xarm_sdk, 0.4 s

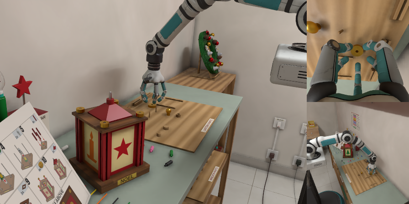R 686 -171 50, 0 0 -100, 68 -74 0, 53, tips 0 -35 146, 33 -11 147, 20 28 147, -20 28 147, -33 -11 146. Base. Camera 155 1086 526, 36 -87 -34, -91 -40 6
arm.set_servo_cartesian([685.9, -170.8, 49.7, -179.8, 0.1, 42.5])
arm.set_gripper_position(285)
arm.move_thumb(0.0, -34.6, 146.5)
arm.move_index(32.6, -10.8, 146.8)
arm.move_middle(20.4, 27.7, 146.8)
arm.move_ring(-20.1, 27.9, 146.6)
arm.move_little(-32.7, -11.0, 146.2)
base.move(0.0, 0.0, 0.0)

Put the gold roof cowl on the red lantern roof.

arm.set_servo_cartesian([685.4, -171.1, 22.1, -179.8, 0.2, 42.5])
arm.move_thumb(0.0, -34.7, 146.4)
arm.move_index(32.7, -10.8, 146.8)
arm.move_middle(20.5, 28.0, 146.7)
arm.move_ring(-19.9, 27.6, 146.8)
arm.move_little(-33.2, -10.9, 146.5)
base.move(0.0, -0.2, 0.0)
